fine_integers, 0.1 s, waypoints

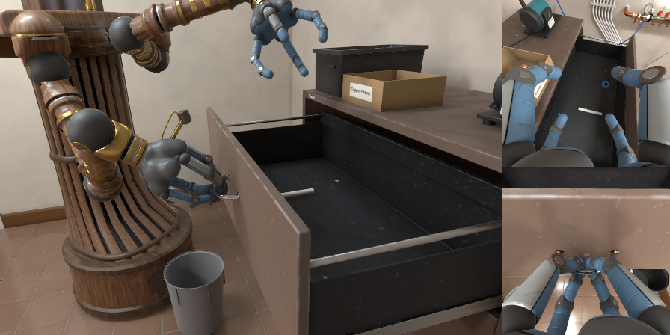R 837 -363 814, 58 57 -57, 21 -79 -58, 2, tips 0 -12 178, 8 -1 178, 2 9 178, -7 -1 178. L 902 -99 1080, 65 -44 -62, 0 -81 59, 130, tips 0 75 179, 74 0 179, 0 -74 179, -74 0 179. Camera 1248 -900 1130, -48 80 -37, 86 50 -4
83689,-36296,81356,-23265,26,-8639,154,0,-1210,17752,778,-125,17778,191,904,17809,-730,-69,17841,90207,-9926,108016,23832,2906,8789,12975,0,7493,17898,7429,-3,17870,-3,-7442,17866,-7445,-4,17864

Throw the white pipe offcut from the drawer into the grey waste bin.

83379,-36667,81410,-23363,91,-8491,0,0,1173,16070,-2685,48,14913,-20,-2688,14968,2993,13,14822,90168,-10005,108028,23833,2892,8790,13011,0,7499,17925,7466,-4,17871,-2,-7482,17867,-7484,-4,17865
